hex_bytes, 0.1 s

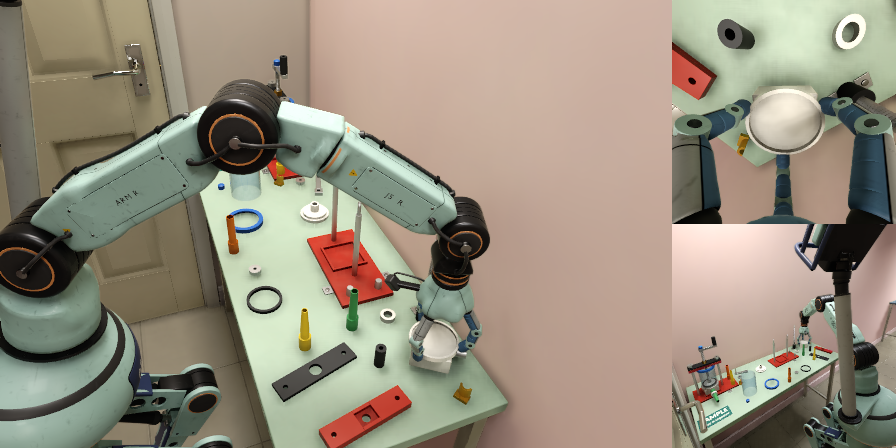R 201 689 574, 0 100 0, 71 0 70, 82, tips 0 -49 147, 45 25 147, -41 22 147. Base. Camera 741, 2 60 80, 100 -3 0

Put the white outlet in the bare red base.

8377E775D801801886861800800800800800800800800800800800800
